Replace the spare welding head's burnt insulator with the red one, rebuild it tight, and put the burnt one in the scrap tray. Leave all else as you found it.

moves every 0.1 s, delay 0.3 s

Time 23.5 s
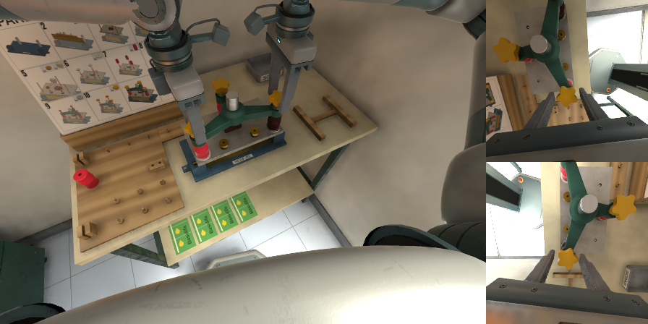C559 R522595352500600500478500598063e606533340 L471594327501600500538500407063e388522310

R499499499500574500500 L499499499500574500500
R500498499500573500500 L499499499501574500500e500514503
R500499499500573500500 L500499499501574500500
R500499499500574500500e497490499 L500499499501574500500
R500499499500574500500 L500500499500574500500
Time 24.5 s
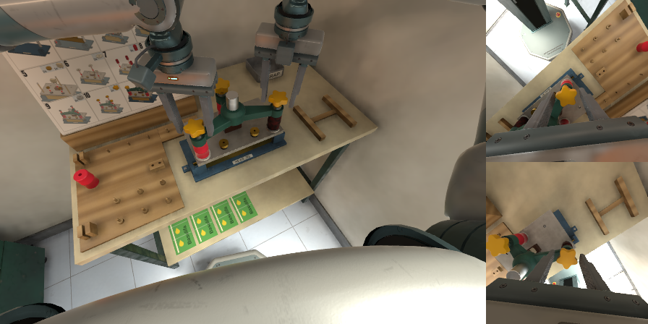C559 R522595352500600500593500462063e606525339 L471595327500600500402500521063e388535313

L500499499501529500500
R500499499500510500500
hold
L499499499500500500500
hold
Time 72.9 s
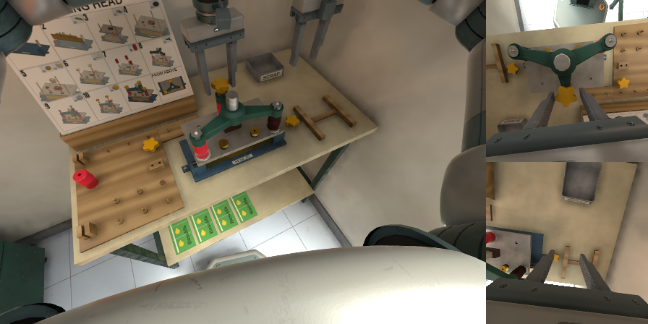C559 R546594397500600500589500545063e608539340 L483594365500600500408500460063e410528322

hold
hold
L499499499500499500460
L499499499500499500460
L499499499500500500460
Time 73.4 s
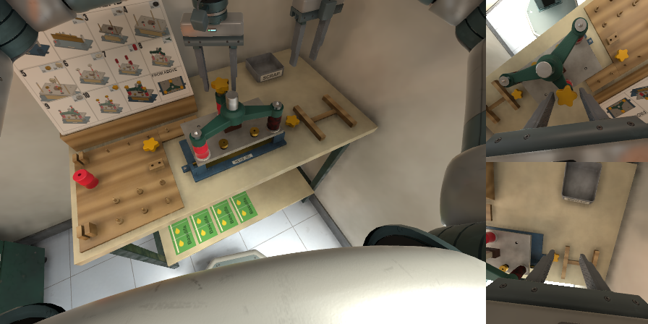C559 R546594397500600500589500545063e608539340 L483594365500600500400500498063e410531322

L499499499500500500490
L499499499500499500490e502497500
L499499498500483500490
L499499498500461500500
L499499498500442500500e501493499
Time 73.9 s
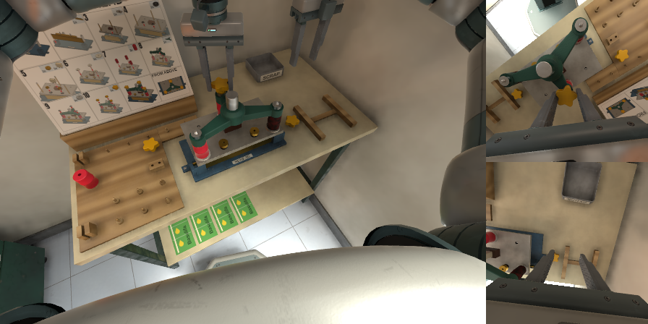C559 R546594397500600500589500545063e608539340 L483594365500600500400500497047e410531322

L500499498500433500500
L500499498500430501500
L500499498500429501500e505490499
L500499498500429501500
L500499499500429500500
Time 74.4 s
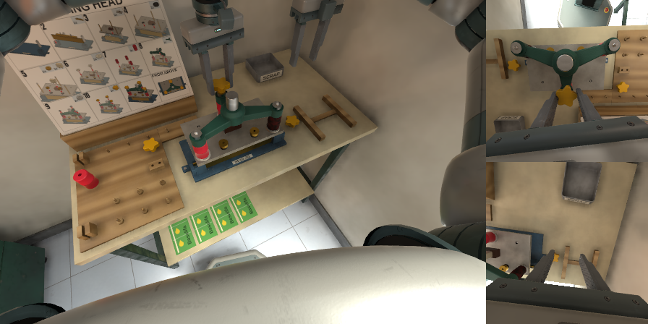C559 R545594397500600500589500545063e608539340 L483594365501600500423500436047e410528321

L500499499500429500500e506489499
L500499499499429500500
L500499499499429500500e506487498
L500499500499429500500
L500499500499428500500
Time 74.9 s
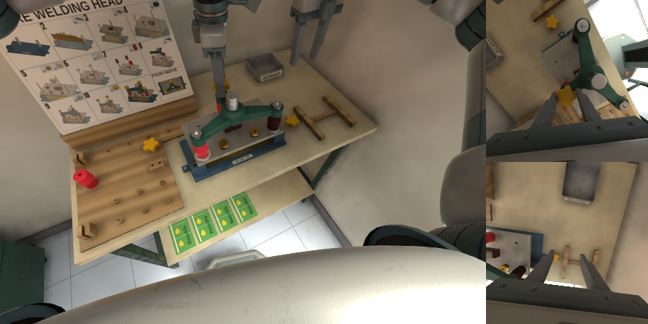C559 R546594397500600500589500545063e608539340 L484594365500600500516500401047e410523321

L500499500499428500500e508487498
L500499500499429500500
L499499500500429500500
L499499500500429500500e507486497
L499499500500429500500
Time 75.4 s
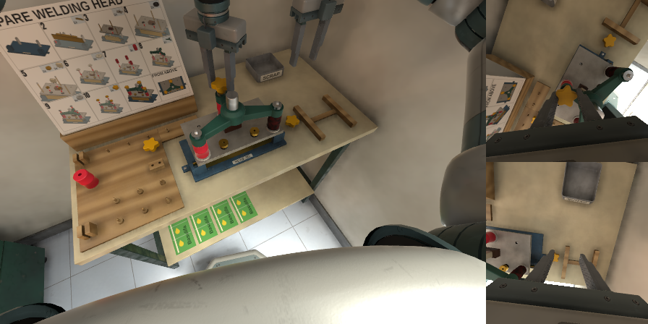C559 R546594397500600500589500545063e608539340 L484594365500600500589500455047e412517320

L499499500500429500500e509484496
L498499500500429499500
L498499500500429499500e510483495
L498499500500429500500
L498499499500429500500
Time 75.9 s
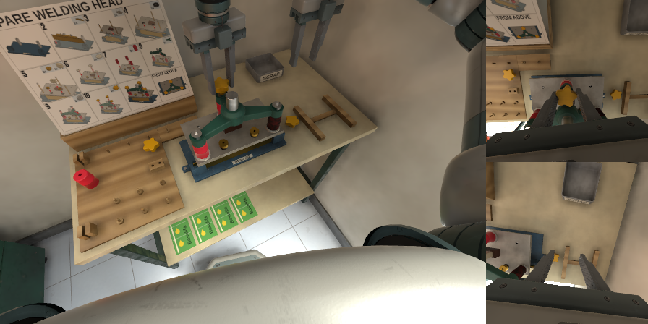C559 R545594397500600500589500545063e608539340 L484594365500600500584500555047e415510318

L498499499500429500500e513482494
L498499499500445500500
L498499499500468500500
hold
L499499499
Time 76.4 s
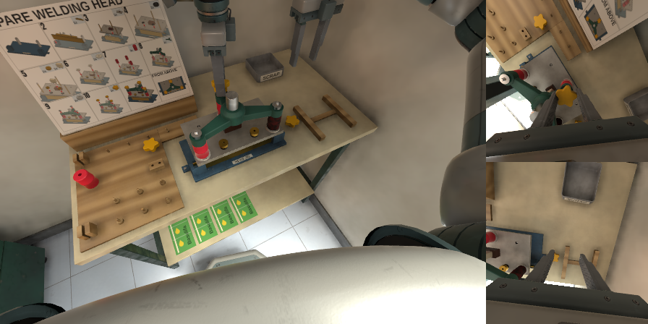C559 R545594397500600500589500545063e608539340 L484594365500600500485500599047e419502315

hold
hold
L499499499500500500516
hold
hold
hold
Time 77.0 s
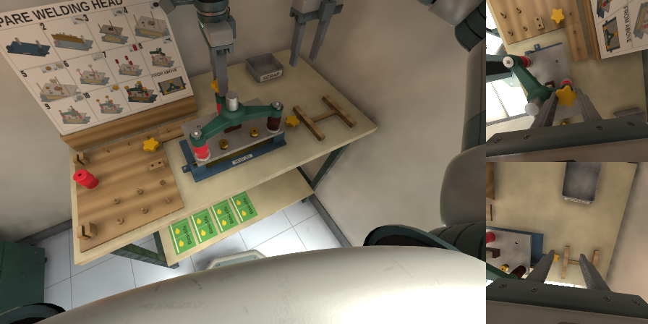C559 R545594397500600500589500545063e608539340 L484594365500600500467500594047e421499314

L500499498500507500500
L499499498501528500500
L499499498500550499500e491517507
L498499498500564499500
L498499499500569500500
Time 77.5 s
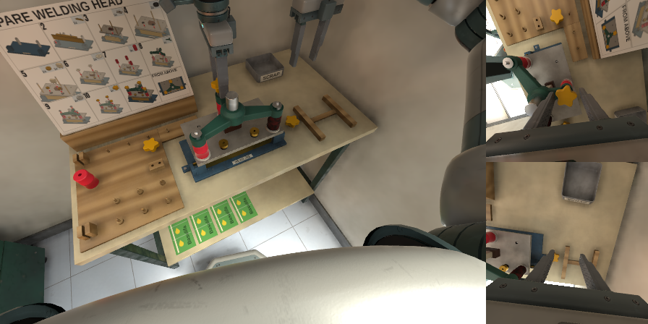C559 R545594397500600500589500545063e608539340 L484594365500600500471500596063e421500314

L499499499500570500500e491523508
L500499498500571500500
L499499498500571500500e493521507
L499499498500571500500
L499500499500571500500e495518505
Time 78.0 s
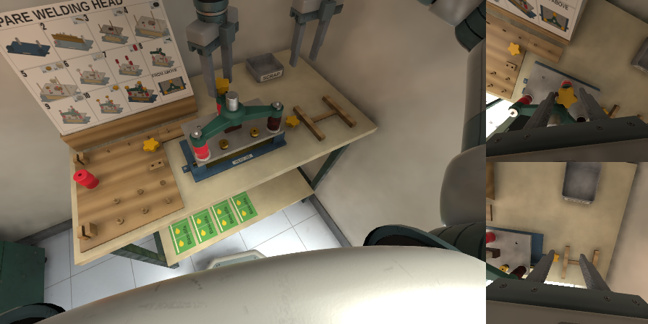C559 R545594397500600500589500545063e608539340 L484594365500600500560500580063e416507316

L499500498500571500500
L499499499500571500500
L499499498500571500500e497518505
L499499498500571499500
L499499498500571499500e498515504
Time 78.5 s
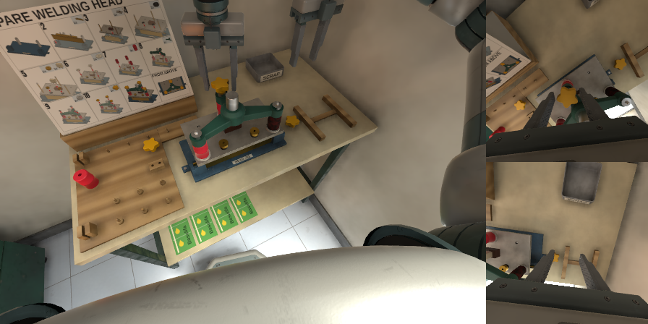C559 R546594397500600500589500545063e608539340 L484594365500600500600500499063e413514318

L499499498500571500500
L499499499501571500500
L499500499501571500500e500514504
L499499499501571500500
L499499498500571500500
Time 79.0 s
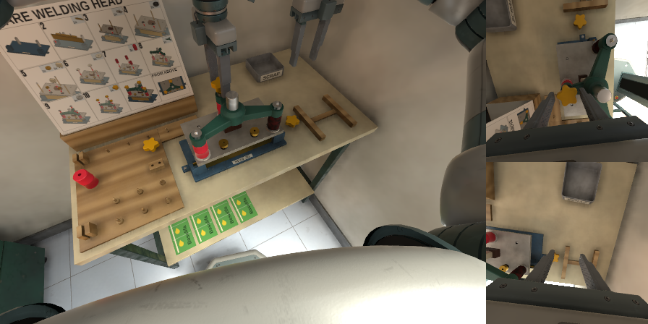C559 R546594397500600500589500545063e608539340 L483594365500600500549499413063e411521320

L499499498500571500500e500512503
L499499498500571500500
L499499498500571500500
L499499498500571500500e502511503
L499499499500564500500
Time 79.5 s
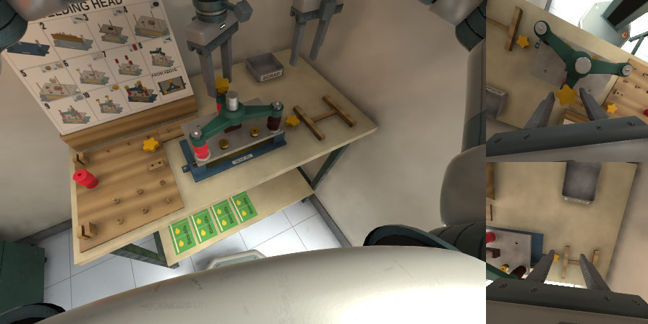C559 R546594397500600500589500545063e608538340 L483594365500600500449500414063e410526321

L500499499500543500500
L500499499500522499500
hold
hold
hold
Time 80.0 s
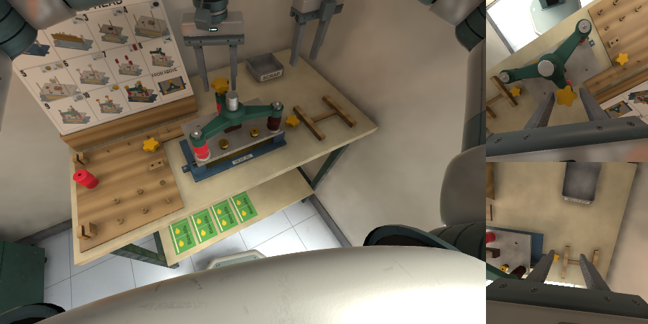C559 R546594397500600500589500545063e608539340 L483594365500600500400500495063e410530322

L499499498501500500460
L499499498501500500460
L499499498500500500490
L499499498500499500490
L499499498500499500490
